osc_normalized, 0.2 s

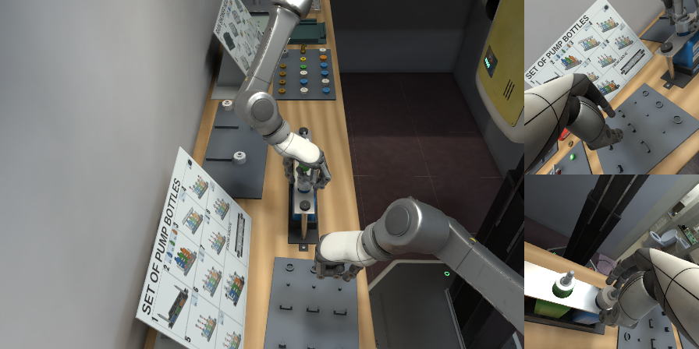R 507 25 1005, 1 1 -100, -97 26 0, 45, tips 14 20 134, 26 81 135, 7 81 135, -11 44 71. L 451 291 1013, 0 0 -100, -97 26 0, 12, tips 15 -31 134, 16 -71 136, 7 -47 80, -11 -44 71. Base. Camera 550 769 1760, 6 -71 -70, -100 -4 -4

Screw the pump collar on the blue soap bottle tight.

[-0.002, -0.001, -0.002, 0.000, 0.003, 0.638, 0.13, 0.000, 0.000, 0.000, 0.000, 0.000, 0.000, 0.000, 0.000, 0.000, 0.000, 0.000, 0.000, 0.000, 0.000, 0.000, 0.000, 0.000, 0.000, 0.78, 0.000, 0.000, 0.000, 0.000, 0.000, 0.000, 0.000, 0.000, 0.000, 0.000, 0.000, 0.000, 0.000, 0.000, 0.000]
